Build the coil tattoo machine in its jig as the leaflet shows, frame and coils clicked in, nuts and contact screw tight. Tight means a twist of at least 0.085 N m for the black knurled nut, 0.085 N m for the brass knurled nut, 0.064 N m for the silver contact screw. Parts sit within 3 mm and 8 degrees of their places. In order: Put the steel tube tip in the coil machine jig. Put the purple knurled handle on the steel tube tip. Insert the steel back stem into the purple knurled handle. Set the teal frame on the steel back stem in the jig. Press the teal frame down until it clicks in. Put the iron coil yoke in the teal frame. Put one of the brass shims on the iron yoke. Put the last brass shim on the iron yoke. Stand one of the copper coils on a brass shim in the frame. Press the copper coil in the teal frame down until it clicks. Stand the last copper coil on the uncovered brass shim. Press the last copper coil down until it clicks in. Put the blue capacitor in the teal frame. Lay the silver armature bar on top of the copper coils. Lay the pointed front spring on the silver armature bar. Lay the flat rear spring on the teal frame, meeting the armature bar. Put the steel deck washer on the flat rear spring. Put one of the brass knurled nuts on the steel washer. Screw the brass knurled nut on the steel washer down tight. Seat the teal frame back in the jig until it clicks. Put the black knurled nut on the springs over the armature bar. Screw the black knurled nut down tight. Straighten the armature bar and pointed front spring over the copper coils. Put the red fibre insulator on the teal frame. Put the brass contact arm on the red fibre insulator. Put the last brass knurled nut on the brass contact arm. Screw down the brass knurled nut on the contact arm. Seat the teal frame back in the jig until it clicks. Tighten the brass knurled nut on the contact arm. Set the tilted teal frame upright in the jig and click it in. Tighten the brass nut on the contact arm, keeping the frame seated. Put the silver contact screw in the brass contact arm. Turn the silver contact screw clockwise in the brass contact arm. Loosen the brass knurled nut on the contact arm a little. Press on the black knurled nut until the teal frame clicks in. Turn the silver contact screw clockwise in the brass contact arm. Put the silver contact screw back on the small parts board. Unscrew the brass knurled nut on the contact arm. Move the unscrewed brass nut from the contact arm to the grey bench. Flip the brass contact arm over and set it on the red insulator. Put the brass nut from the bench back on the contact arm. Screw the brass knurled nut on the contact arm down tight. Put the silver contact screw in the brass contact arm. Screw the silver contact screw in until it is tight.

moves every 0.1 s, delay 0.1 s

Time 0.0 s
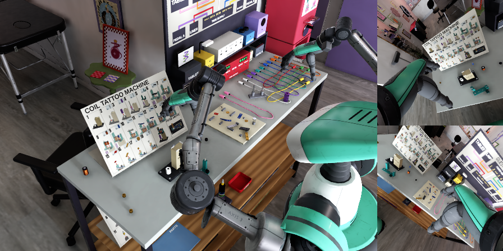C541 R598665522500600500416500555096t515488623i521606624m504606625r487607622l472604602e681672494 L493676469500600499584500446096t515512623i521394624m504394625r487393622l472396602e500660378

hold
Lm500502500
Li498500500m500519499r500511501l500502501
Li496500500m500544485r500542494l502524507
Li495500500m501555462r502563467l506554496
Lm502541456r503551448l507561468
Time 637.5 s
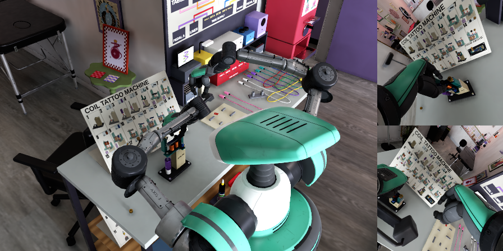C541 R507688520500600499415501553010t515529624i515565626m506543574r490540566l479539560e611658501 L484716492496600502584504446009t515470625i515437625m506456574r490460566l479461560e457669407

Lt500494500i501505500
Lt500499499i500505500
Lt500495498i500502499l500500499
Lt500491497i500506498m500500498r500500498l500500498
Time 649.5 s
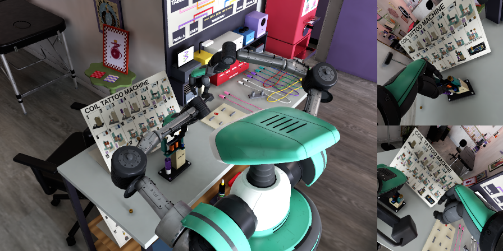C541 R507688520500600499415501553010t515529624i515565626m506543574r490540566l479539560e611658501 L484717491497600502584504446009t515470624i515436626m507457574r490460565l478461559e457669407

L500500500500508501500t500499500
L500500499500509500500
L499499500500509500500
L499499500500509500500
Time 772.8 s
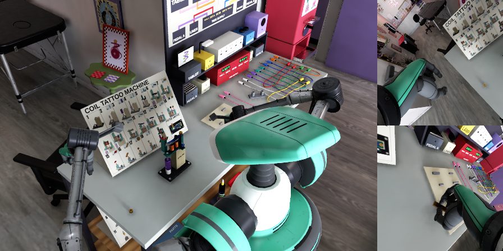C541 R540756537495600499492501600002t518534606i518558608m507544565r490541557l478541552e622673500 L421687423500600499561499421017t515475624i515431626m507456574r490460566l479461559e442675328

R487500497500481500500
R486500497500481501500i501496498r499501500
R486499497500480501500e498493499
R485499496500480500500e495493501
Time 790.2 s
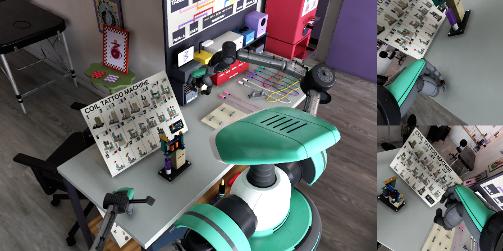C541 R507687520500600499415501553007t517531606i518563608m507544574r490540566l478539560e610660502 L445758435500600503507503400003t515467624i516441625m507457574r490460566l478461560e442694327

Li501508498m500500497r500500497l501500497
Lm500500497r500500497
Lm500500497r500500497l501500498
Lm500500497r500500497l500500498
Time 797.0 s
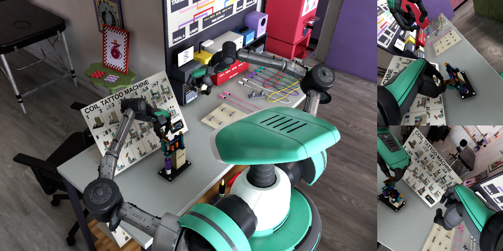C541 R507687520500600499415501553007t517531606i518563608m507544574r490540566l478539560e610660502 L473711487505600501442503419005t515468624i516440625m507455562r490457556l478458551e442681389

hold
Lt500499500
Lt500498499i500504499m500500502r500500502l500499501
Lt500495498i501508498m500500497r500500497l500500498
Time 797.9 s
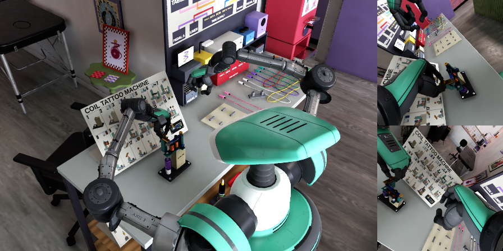C541 R507687520500600499415501553007t517531606i518563608m507544574r490540566l478539560e610660502 L473711487505600501442503419002t515466624i516442625m506456570r490460562l479461556e442681389

hold
Lm500500497r500499498l500499498
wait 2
Lm500499499r500499499l500499499
hold
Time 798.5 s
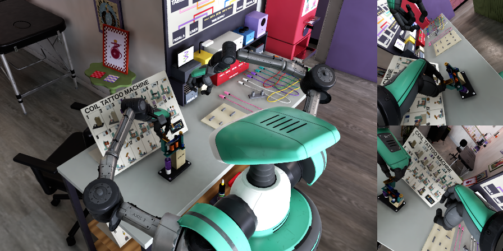C541 R507687520500600499415501553007t517531606i518563608m507544574r490540566l478539560e610660502 L473711487505600501442503419003t515466624i516441625m506455565r490459558l478459552e442681389

hold
Lt501497499i501503499m500501502r500501502l500501501
Lt500504500i500496500m500501503l500501502
Lt500505500i500495500r500501503l501501503
Lm500500503r500500503
Lt501502500i499498500l501500502
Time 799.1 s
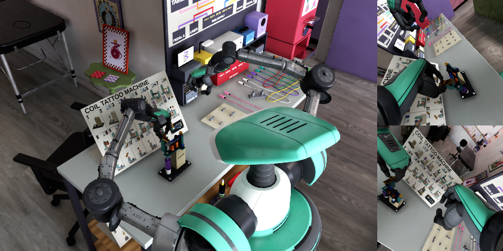C541 R507687520500600499415501553007t517531606i518563608m507544574r490540566l478539560e610660502 L473711487505600501442503419008t515470624i516438625m506456568r490460560l479461555e442681389

Lm500500502r500500502
Lt501499500i499501500l500500501
Lt500495499i500505499m500500501r500500501l500500501
Lt500491499i501509499m500500501r500500501
Lt501488498i502512498m500500502l500500501
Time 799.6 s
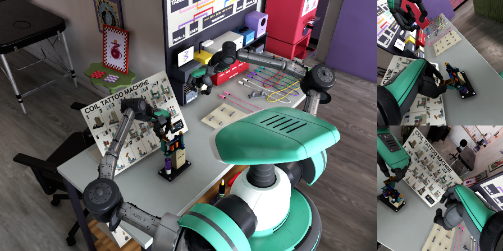C541 R507687520500600499415501553007t517531606i518563608m507544574r490540566l478539560e610660502 L473711487505600501442503419004t516467624i516440625m506456570r491460563l479461557e442681389

Lt499491498r500500501
Lt498492498
Lt498491498i502509497
Lt498491498i503509497
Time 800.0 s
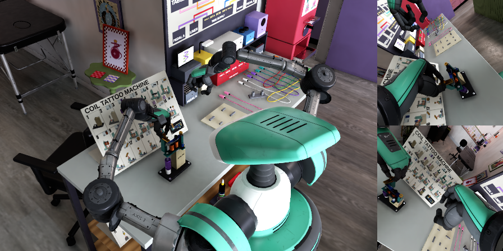C541 R507687520500600499415501553007t517531606i518563608m507544574r490540566l478539560e610660502 L473711487505600501442503419002t515466624i516442625m506456572r491460564l479461557e442681389

Lt497490498i504510497r500500501
Lt497489498l500500501
Lt498489498i503510497
Lt499489498i501511497
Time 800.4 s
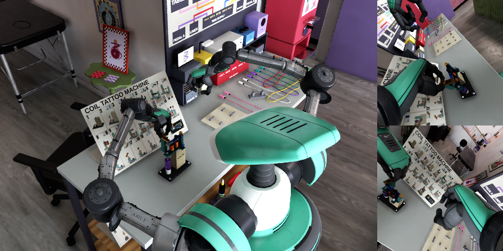C541 R507687520500600499415501553007t517531606i518563608m507544574r490540566l478539560e610660502 L473711487505600501442503419000t510464625i521443626m506456572r491460565l479461558e442681389

hold
Lt497499500i502502500
Lt495502500i504499500
Li505498499
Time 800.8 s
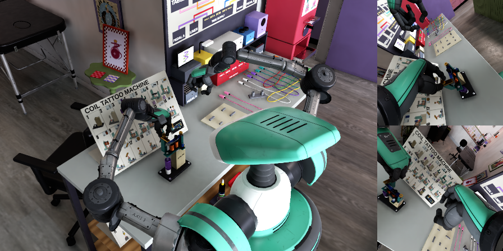C541 R507687520500600499415501553007t517531606i518563608m507544574r490540566l478539560e610660502 L473711487505600501442503419000t506462625i525444626m506456572r491460565l478461558e442681389

Lt500504499i501496499
Lt506506500i495494500
Lt511507500i489494500
Lt511505500i489496500
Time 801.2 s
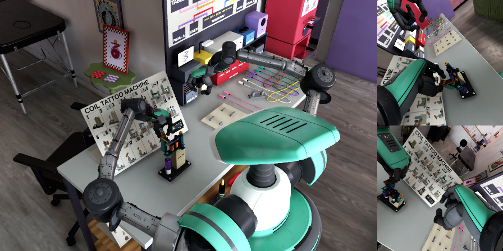C541 R507687520500600499415501553007t517531606i518563608m507544574r490540566l478539560e610660502 L473711487505600501442503419006t509468624i522438625m506456572r491460565l478461558e442681389

Lt507500499i493501499
Lt503493499i498507499
Lt501489498i501511498
Lt499490498i502511498
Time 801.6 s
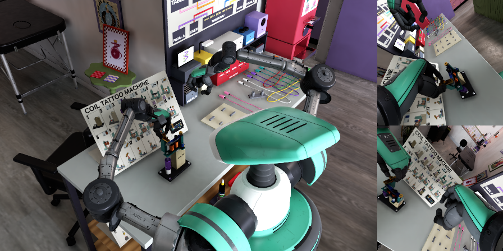C541 R507687520500600499415501553007t517531606i518563608m507544574r490540566l478539560e610660502 L473711487505600501442503419004t516467624i516441625m506456572r491460565l478461558e442681389

hold
Lt498491498
Lt498491498i503509497
Lt498490498
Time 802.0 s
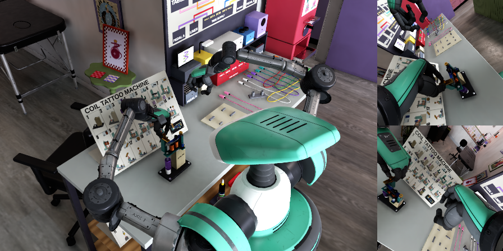C541 R507687520500600499415501553007t517531606i518563608m507544574r490540566l478539560e610660502 L473711487505600501442503419002t513466624i517442625m506456572r491460565l478461558e442681389

Lt498490498i504510497
Lt498489498i503510497
Lt499489498i502510497
Lt501489498i501510497
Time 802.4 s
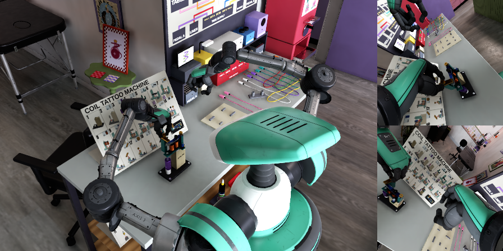C541 R507687520500600499415501553007t517531606i518563608m507544574r490540566l478539560e610660502 L473711487505600501442503419000t508463624i523444625m506456572r491460565l478461558e442681389

L500500500t497498500i502502500
Lt496500500i504500500
Lt495502500i504498500
Lt498503500i502497500
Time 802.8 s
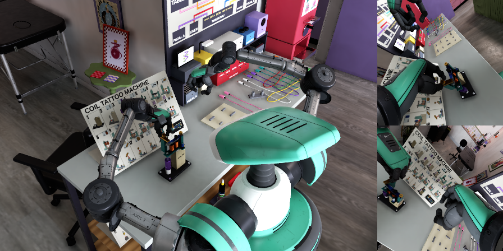C541 R507687520500600499415501553007t517531606i518563608m507544574r490540566l478539560e610660502 L473711487505600501442503419000t504462624i526444625m506456572r491460565l478461558e442681388

Lt504506500i497495500
Lt510507500i491494500
Lt512506500i488495500
Lt509502499i492499499
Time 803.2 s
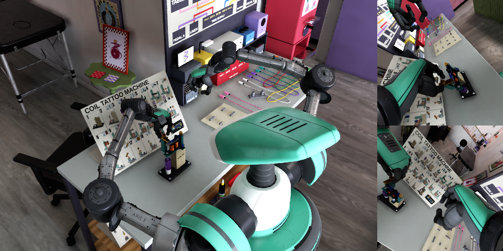C541 R507687520500600499415501553007t517531606i518563608m507544574r490540566l478539560e610660502 L473711487505600501442503419006t510468624i522438625m506456572r491460565l478461558e442681388

Lt505496499i497505499
Lt502490498i501510498
Lt500489498i501511498
Lt498491498
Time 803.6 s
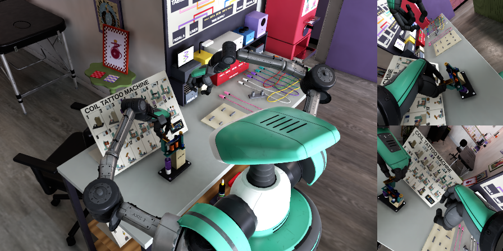C541 R507687520500600499415501553007t517531606i518563608m507544574r490540566l478539560e610660502 L473711487505600501442503419003t517466624i516441625m506456572r491460565l478461558e442681389

hold
Lt498491498i503509497
Lt498490498i504509497
Lt497490498i504510497
Lt497489498i503510497
